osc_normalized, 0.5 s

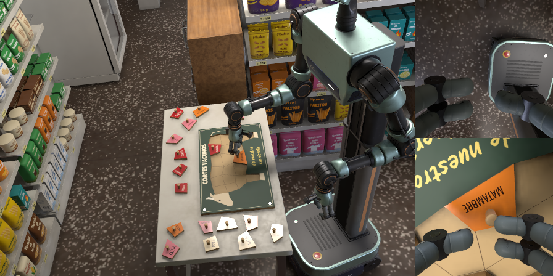R 414 -217 877, 2 5 -100, 67 74 5, 17, tips 0 -18 129, 12 17 130, -12 17 130. L 249 258 899, 0 0 -100, 0 -100 0, 18, tips 0 18 129, 12 -17 131, -12 -17 131. Base. Camera 851 1121 2375, -16 -69 -70, -93 33 -12

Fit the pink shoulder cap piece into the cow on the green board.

[-0.227, -0.610, 0.010, -0.031, -0.001, 0.230, 0.72, 0.000, 0.000, 0.000, 0.000, 0.000, 0.000, 0.000, 0.000, 0.000, -0.001, -0.003, 0.001, 0.000, 0.000, 0.000, 0.71, 0.000, 0.000, 0.000, 0.000, 0.000, 0.000, 0.000, 0.000, 0.000, 0.000, 0.000, 0.000]
